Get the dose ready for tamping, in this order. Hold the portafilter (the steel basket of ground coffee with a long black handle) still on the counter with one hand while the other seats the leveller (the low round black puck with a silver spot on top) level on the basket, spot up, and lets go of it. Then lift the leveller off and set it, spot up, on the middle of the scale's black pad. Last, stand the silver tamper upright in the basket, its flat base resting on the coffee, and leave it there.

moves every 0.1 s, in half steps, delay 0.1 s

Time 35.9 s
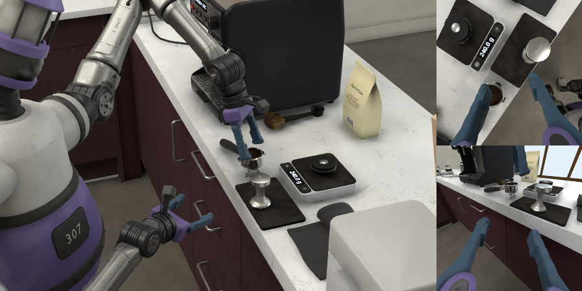C530 R482752611551525582578526443071e409755501 L518735647528595489460501408069e452644702

L516500434498464498500e554498453
L516500440498468500500e550506457
L511500453498476500500e537506466
L507500469498484498500e524504480
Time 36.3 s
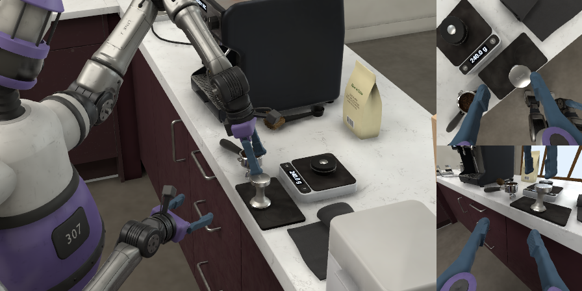C530 R482752611551525582578526443071e409755501 L521735632530595496486501401074e464642689

L503500488e511502491
L500500498500498500503e502502498
L500500500500500500503e500502500
hold
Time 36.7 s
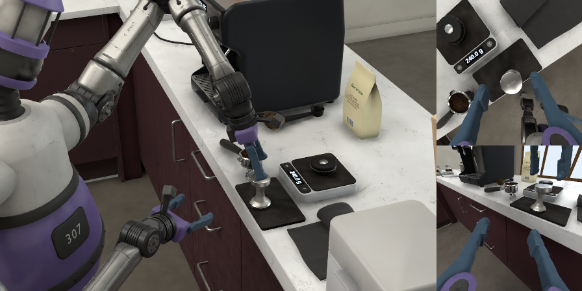C530 R482752611551525582578526443071e409755501 L522735628531595498494500400076e467642686

hold
hold
L502512500e508508503
L502524500500500500494e517518504
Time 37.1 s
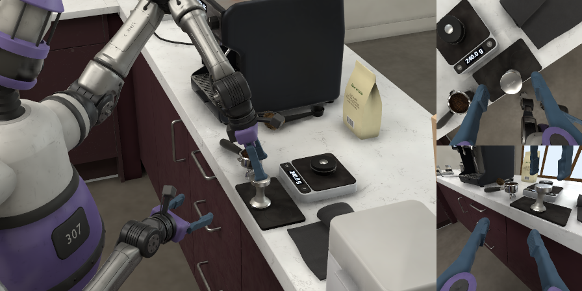C530 R482752611551525582578526443071e409755501 L522735627531595498494500400077e467642686

L502538500e525528506
L502548500500500500489e529536507
L502542500e522526502
L500530500
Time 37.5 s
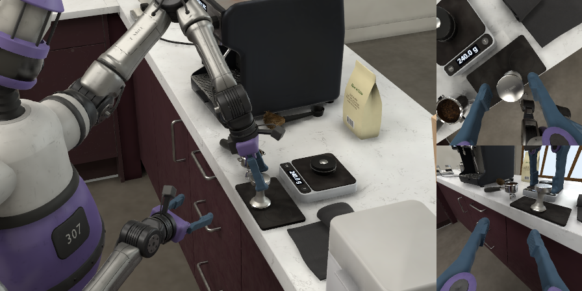C530 R482752611551525582578526443071e409755501 L523744627531595498494500400066e472648687

L498514500
hold
L500500500
L500500500500500500460
L500500500500500500460
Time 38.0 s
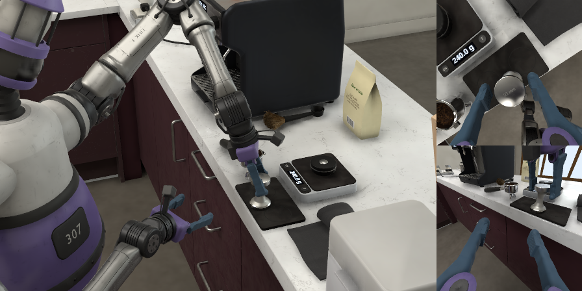C530 R482752611551525582578526443071e409755501 L523747627531595498494500400066e474649687

L500500500500500500460
L500500500500500500460
L500498500500500500490
L500486500500500500490
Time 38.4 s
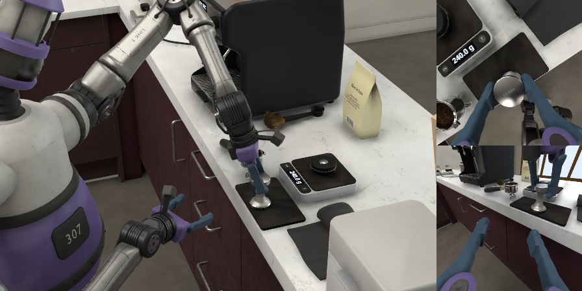C530 R482752611551525582578526443071e409755501 L523747627531595498494500400044e474649687

L500470500500500500490
L500444502
L497424506500498500500
L488422517500490500500
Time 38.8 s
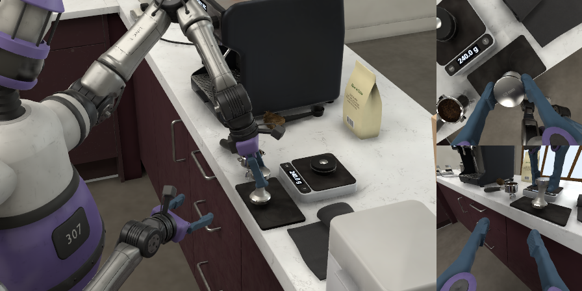C530 R482752611551525582578526443071e409755501 L523740628531595498494500400044e471648689

L483434528500486500500
L483462530500486500500
L486486523500488500500
L493498513
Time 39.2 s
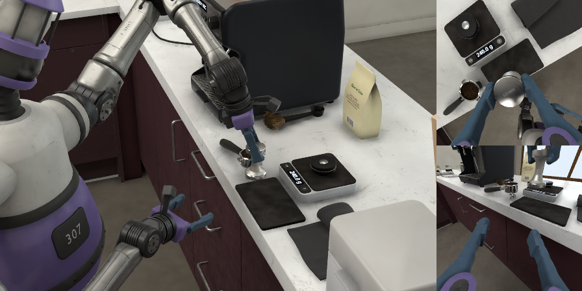C530 R482752611551525582578526443071e409755501 L520727633531595500502500400044e462645695

L496498504
hold
hold
hold
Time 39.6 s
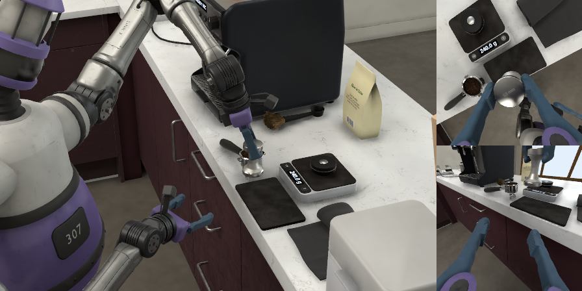C530 R482752611551525582578526443071e409755501 L518727634531595501505500400044e461645697

L501498512500498502500
L503498526500498504500
L503500548501500506500
L504500566501500508500
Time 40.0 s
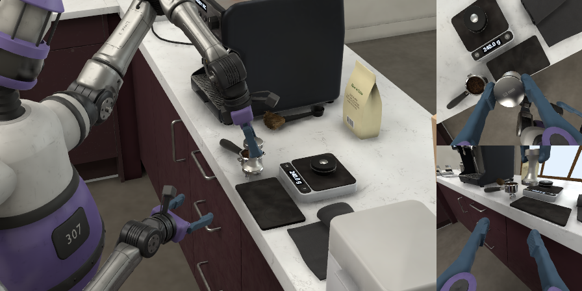C530 R482752611551525582578526443071e409755501 L519727639529596502505500400044e460647699

L506502578499500510500
L506502584499500510500
L506504580501500510500
L505506570501500510500
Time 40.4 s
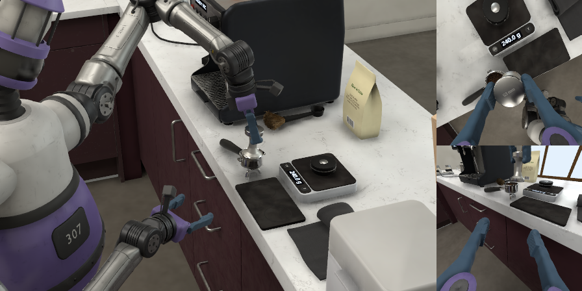C530 R482752611551525582578526443071e409755501 L520728656522598500505499400044e454656710

L502512546
L502516522502500502500
L501514508502500502500
L502508502
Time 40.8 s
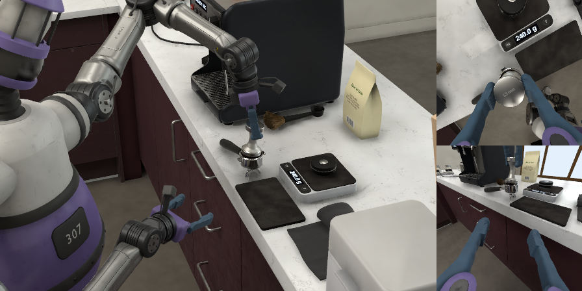C530 R482752611551525582578526443071e409755501 L521731665518598501505500400044e451660714

L502504500
L502502500500500498500
L498502500501500492500
L494502499501500486500
